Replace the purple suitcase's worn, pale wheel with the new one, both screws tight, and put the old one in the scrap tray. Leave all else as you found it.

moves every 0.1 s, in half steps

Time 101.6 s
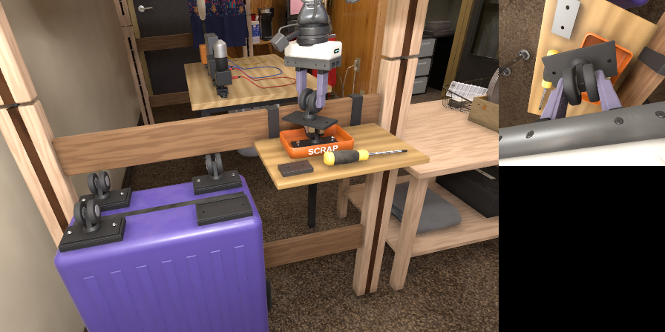C530 R525560421500600500424500565038e615502398

R381510444500438500500
R381508446500438500500
R381508446498436501500
R381508444499436503500
R381510444501438502500
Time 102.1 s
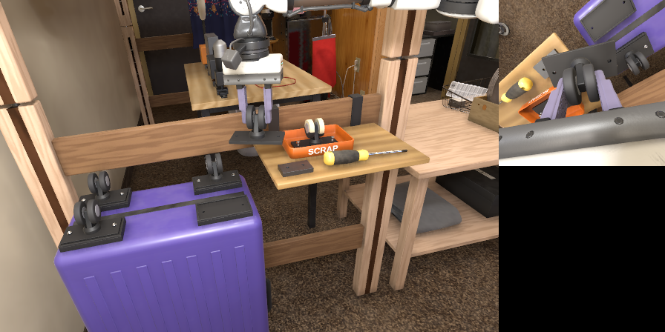C530 R494562407500600499401500515038e587506397

R383512446501438502500
R401528454500446500500
R429556468500462500500
R460586482501478502500
R483612493
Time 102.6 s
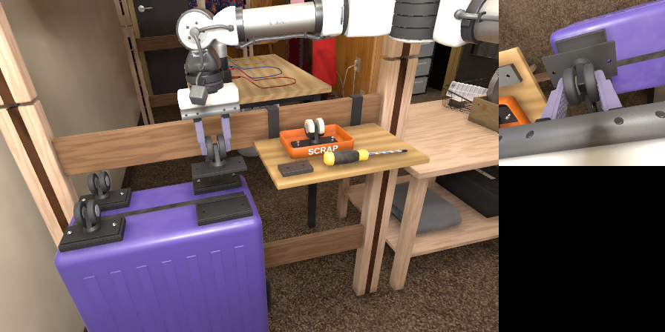C530 R475576398500600500402500479038e565513390

R497614499
R502598499
R503568501500500500500
R501540502
R500518500
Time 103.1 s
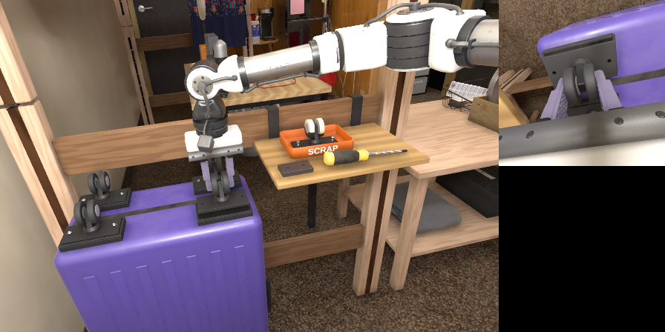C530 R475595398500600500402500479038e564524390

hold
R500500500
hold
hold
R500504500
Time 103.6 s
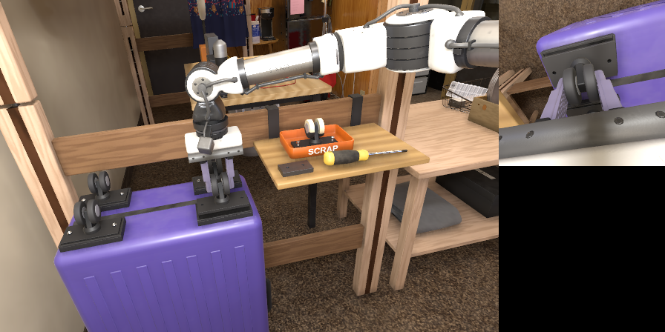C530 R475596398500600500402500479038e564524390

R500508500
R500510500
R499508498
R499506498
R499504496
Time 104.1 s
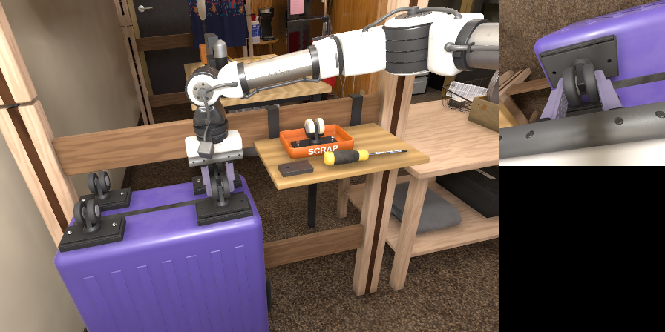C530 R475598398500600500402500479038e564525390

R501502497
R504502501
R505502502
R502502506
R497502503
